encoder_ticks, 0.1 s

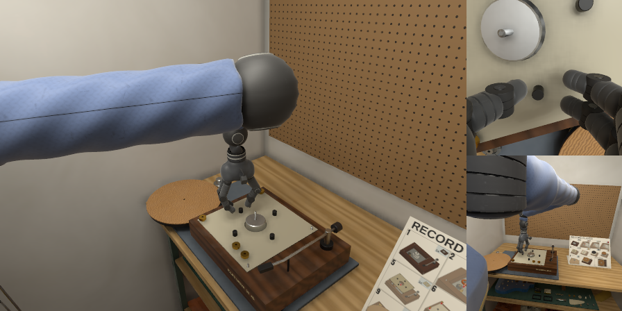R joints 93 42 -112 94 -69 0 1, 796 -296 145, 2 0 -100, -78 63 -1, 36, tips 0 -30 177, 15 29 178, -15 29 178. Torso joints 901. Base. Camera 121 -863 796, 67 58 -47, 63 -77 -5
3104,2523,769,3117,1264,2045,2058,36,0,-30,177,15,29,178,-15,29,178,901,0,0,2048

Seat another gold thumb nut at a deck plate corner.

3117,2575,755,3192,1265,2035,1977,36,0,-30,177,15,28,178,-15,29,178,897,0,0,2048
